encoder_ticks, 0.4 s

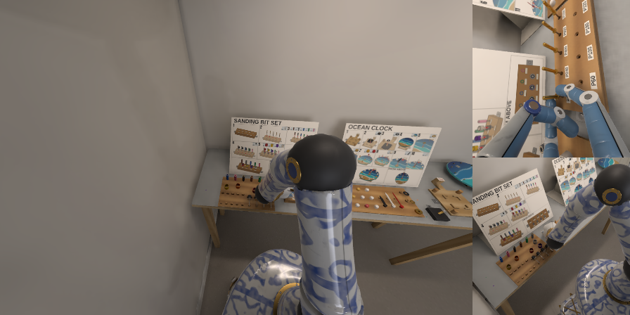R joints -37 29 -2 134 -103 47 -19, 504 93 908, 72 -38 -58, -50 30 -81, 24, tips 0 27 98, 15 8 147, -14 8 147. Torso joints 516. Base. Camera 15 180 1541, 64 25 -72, 36 -93 0
1621,2377,2025,3572,875,2588,1833,24,0,27,98,15,8,147,-14,8,147,516,0,0,2048

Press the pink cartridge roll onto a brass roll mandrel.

1616,2369,2028,3578,885,2591,1828,25,0,28,100,14,9,146,-15,8,147,516,0,0,2048
